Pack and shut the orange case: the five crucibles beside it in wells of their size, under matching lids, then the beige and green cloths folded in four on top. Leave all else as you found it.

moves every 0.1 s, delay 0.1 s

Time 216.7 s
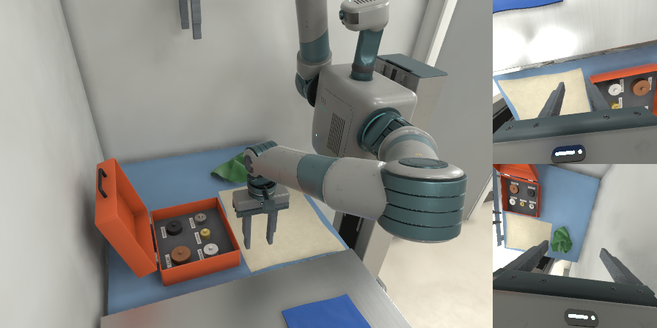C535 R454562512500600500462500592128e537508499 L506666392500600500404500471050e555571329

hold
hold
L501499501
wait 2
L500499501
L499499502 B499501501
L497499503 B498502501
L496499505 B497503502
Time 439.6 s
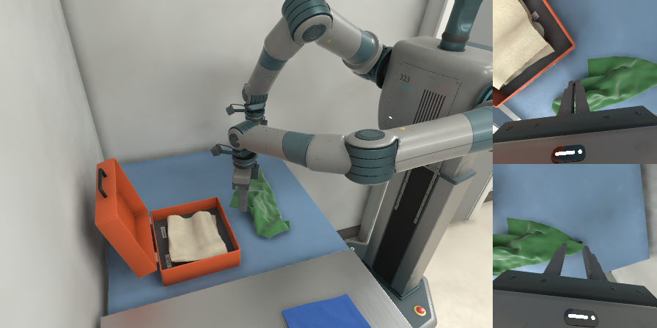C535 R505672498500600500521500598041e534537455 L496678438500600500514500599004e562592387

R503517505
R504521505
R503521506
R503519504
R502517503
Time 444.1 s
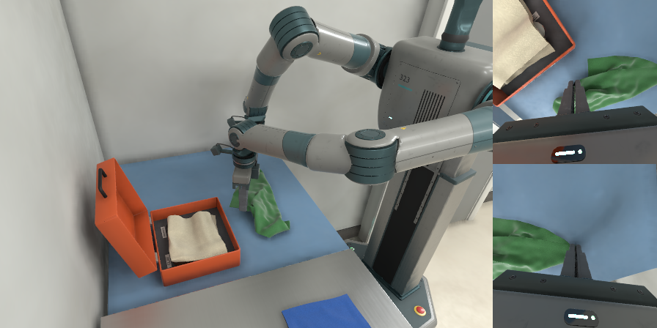C535 R506684500500600500520500598003e527547456 L496677438500600500514500599004e562592387

R494477497500495501500 L504485497500496500500
R492474496500494501500e510481501 L504482496500495500500
R490471496500493500500e511480501 L505479495500494500500
R488468496500492500500e513480500 L505476494500493500500
R487467496500491500500e514481498 L505475494500492500500
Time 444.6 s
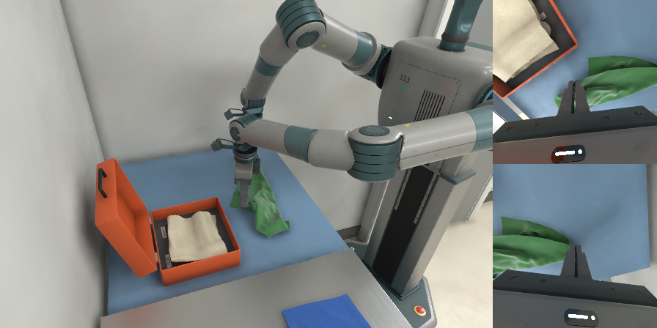C535 R503675499500600500514500599003e531540456 L497672437500600500509500600004e563588385

R486467495500490500500e514483497 L505474494500491500500
R484466493500489500500e514485496 L504472494500490500500
R482466492500488500500e513487496 L504470493500490500500
R479465491500487500500e512488497 L503469493500489500500
R477465490500487500500e511489498 L503467493500489500500
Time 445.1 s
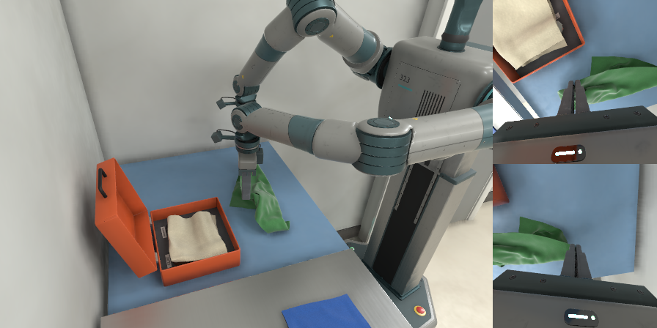C535 R496663497500600500501500600003e537532456 L498662435500600500497500600004e564582381

R476465489500487500500e510490498 L502467493500488500500
R476464489500486500500e509491499 L502466493500488500500
R476464488500486500500e507492500 L502465492500487500500
R475464488500486500500e505493501 L502466492500488500500
R476465488500487501500e504493502 L501465492500488499500
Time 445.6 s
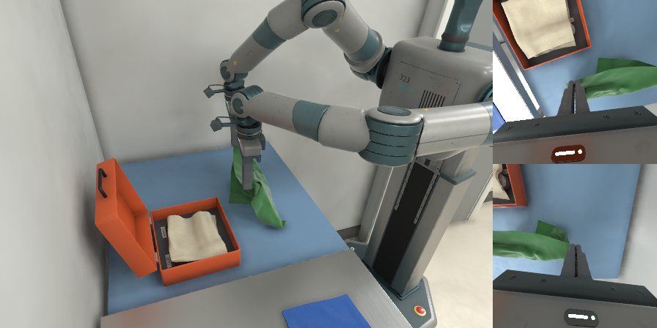C535 R487650493500600500483500599003e541528456 L498650432500600500482500598004e565574379

R476465487500488501500e503495502 L500466493500489499500
R476465486500488501500e502495502 L499465493500489500500
R476465484500489500500e501496502 L499466493500489500500
R477465484500489500500 L498465492500489500500
R477465483500489500500 L498465492500489500500
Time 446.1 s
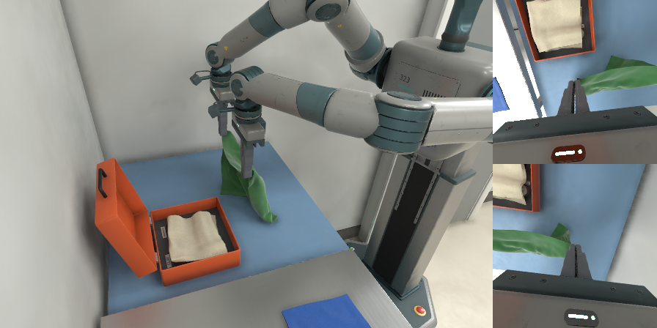C535 R477637488500600500467500594003e543524456 L498637429500600500467500594004e566567378

R477466484500490500500 L498466492500490500500
R478467485500490500500 L498467493499490500500
R481469487500491500500 L499469494499492500500
R483471488500492501500 L499471495500492500500
R486473490500493501500e496497508 L499473496500494500500
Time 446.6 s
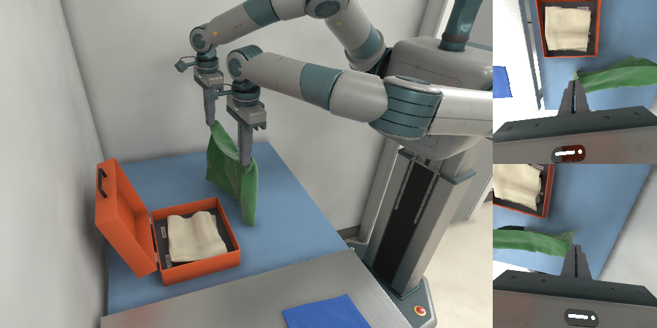C535 R468624482501600500454500589003e543523458 L496624426500600500454500589004e567560379

R488474490500494501500 L499474497500494500500
R490475491499495500500 L499476498500495500500
R491477492499495500500 L500478498500495500500
R492482495 L500482498
R495487496500497500500 L500486498500497501500
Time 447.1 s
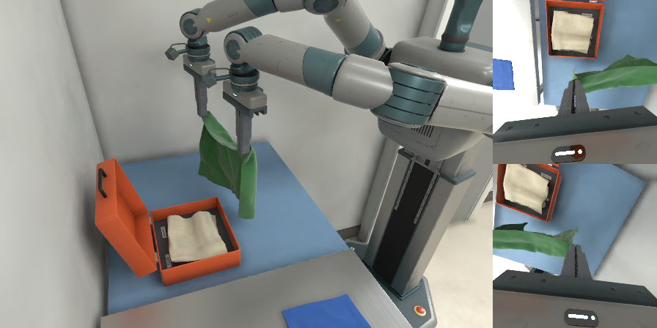C535 R462614478500600500447500585003e542521460 L495615425500600500447500585004e568555381

R497491497
R500495498
hold
L502498500
hold
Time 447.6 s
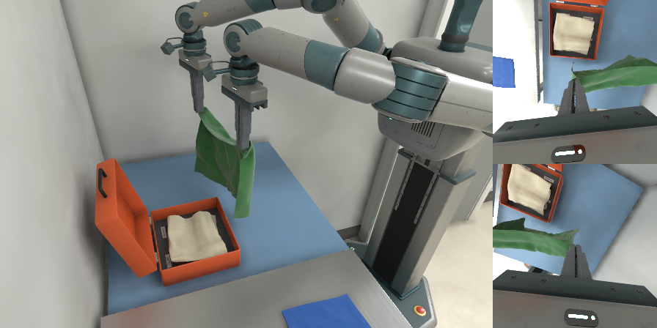C535 R461611477500600500445500584003e542521461 L495611425500600500445500584004e568553382

hold
hold
hold
L502499499
hold
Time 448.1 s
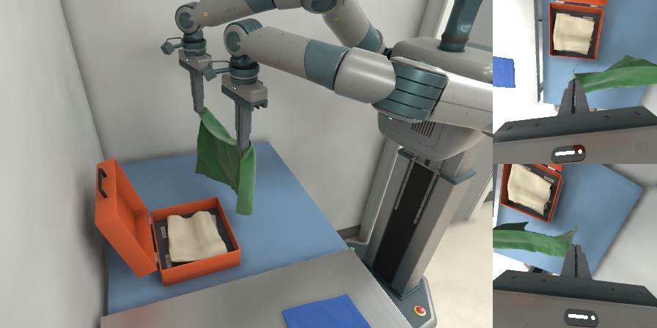C535 R461611477500600500445500584003e542521461 L495611425500600500445500584004e568553382

hold
hold
hold
hold
hold
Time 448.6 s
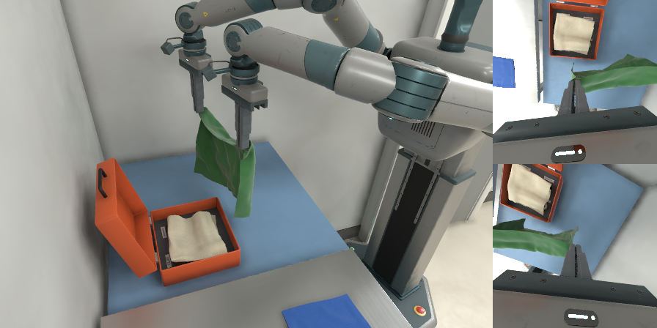C535 R461611477500600500445500584003e542521461 L495611425500600500445500584004e568553382

hold
hold
hold
hold
hold
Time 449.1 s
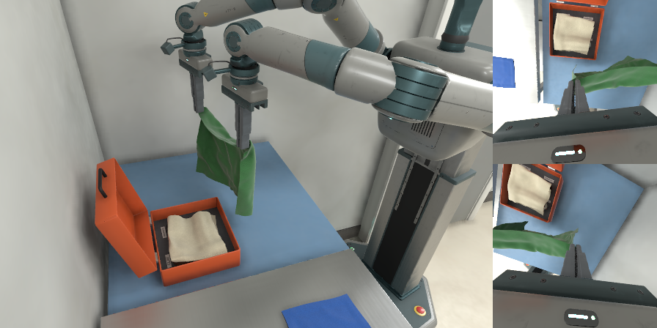C535 R461611477500600500445500584003e542521461 L495611425500600500445500584004e568553382

hold
hold
hold
hold
hold
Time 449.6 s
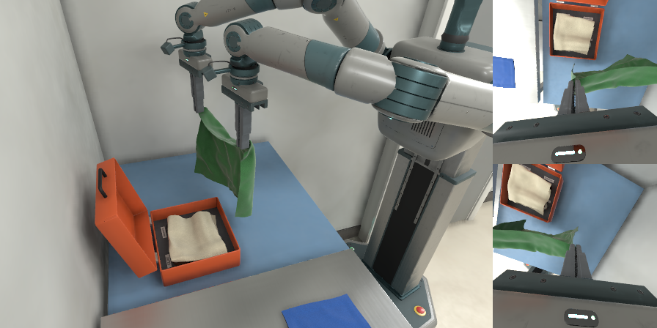C535 R461611477500600500445500584003e542521461 L495611425500600500445500584004e568553382

hold
hold
hold
hold
hold
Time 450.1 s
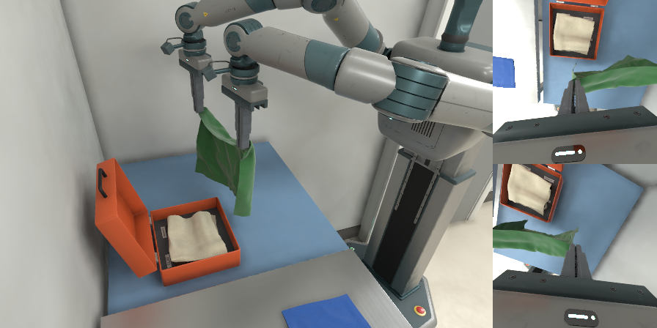C535 R461611477500600500445500584003e542521461 L495611425500600500445500584004e568553382

hold
hold
hold
R501502500 L502501500
R501505500 L502505499
R501511500 L502511499
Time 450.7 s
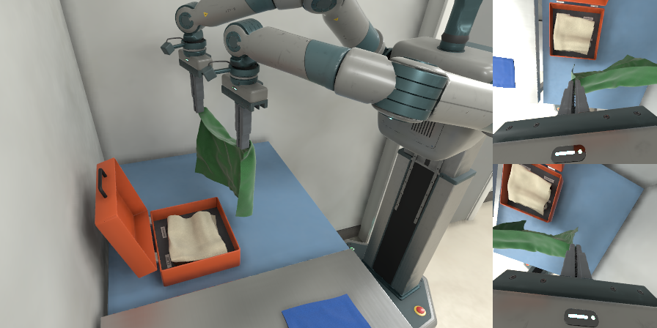C535 R461611477500600500445500584003e542521461 L495611425500600500445500584004e568553382

R501516499 L502517498
R501520499 L502521498
R501523499 L501523499
R500522501e490511499 L501522501
R499521504e489510501 L500521503
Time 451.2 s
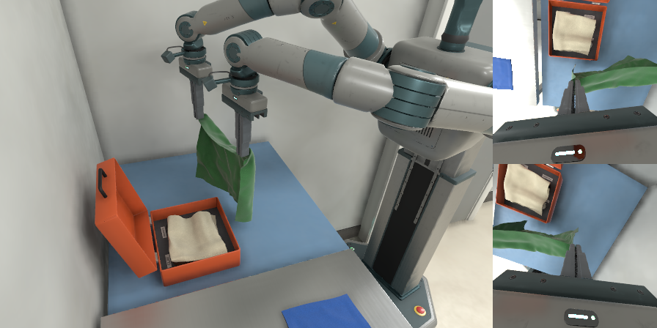C535 R460618477500600500445500584003e540524460 L495618424500600500445500584004e568557380

R498517507e488508504 L498517506
R497514510 L497514510
R496510513 L495510514
R494507517 L495508517
R493505521 L494505520
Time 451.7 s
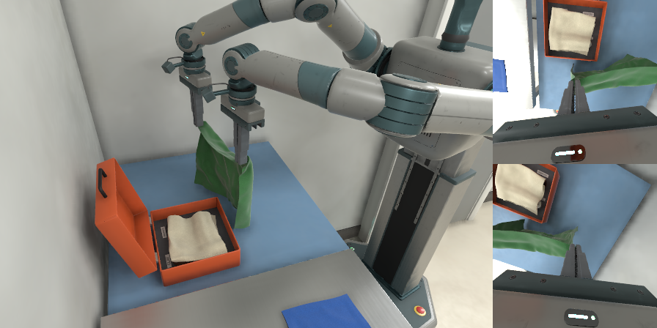C535 R459625480500600500445500584003e537526461 L494625427500600500445500584004e566560382

R493503523 L494504523
R495502524 L495502524
R496501524 L496502525
R498501523 L498501523
R499501522 L499501522
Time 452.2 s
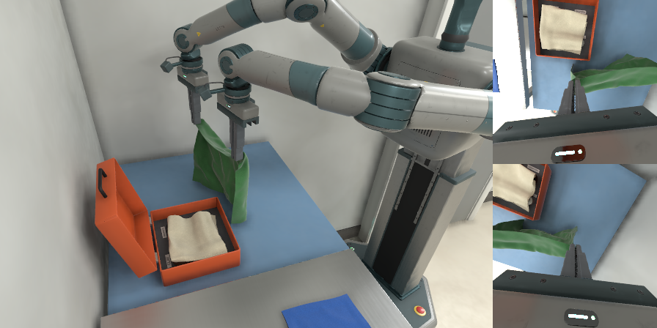C535 R456627488500600500445500584003e532527465 L491627435500600500445500584004e563562390

R500501518 L500501517
R500500513 L500500513
L501500507
hold
L502499501
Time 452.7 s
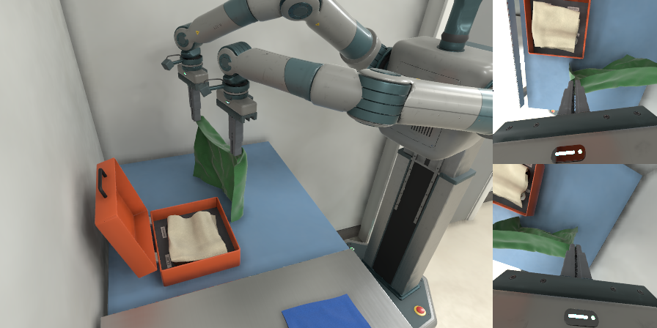C535 R455628495500600500445500584003e530527469 L490627442500600500445500584004e562563395

hold
hold
hold
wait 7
R502498501500501500500 L502499500500497500500
R502498501500502500500 L502499501500494500500
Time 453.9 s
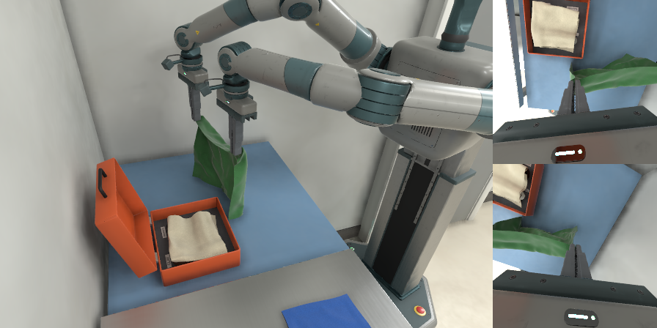C535 R455628495500600500445500584003e530527469 L490627442500600500445500584004e562563395

R502499502500504500500 L502499502500488500500
R501499502500505501500 L502499502500483500500
R501499503500507501500 L501499503500479500500
R501499503500508500500 L501499503500476500500
R502499504500508500500 L501498503500475500500
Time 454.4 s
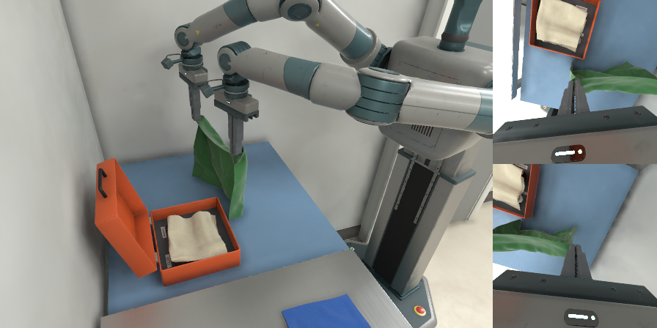C535 R455627496500600500451500587003e530527469 L490627443500600500431500572004e561562396

R502499504500508500500 L502498503500474500500
R502499504500508500500 L502499504500474500500
R502499504500509500500 L502499504500474500500
R502499504500509500500 L502500505500474500500
R502499505500509500500 L502500505500474500500
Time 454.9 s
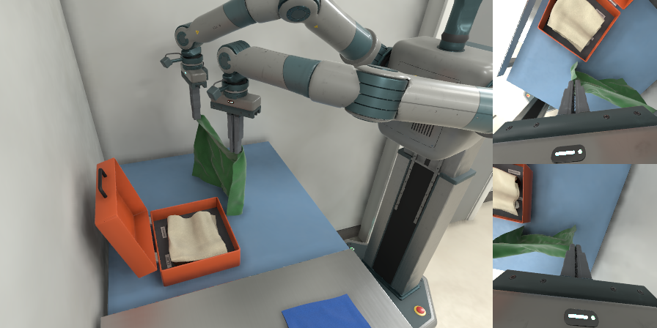C535 R455628498500600500461500592003e529528468 L490627445500600500410500544004e561562398

R502499505500509500500 L502500505500474500500
R502500505500509500500 L503500505500474500500
R502500505500509500500 L503500505500475501500
R502500505501508500500 L503500504500476501500
R502499504501507500500 L502500503500481500500e499499507
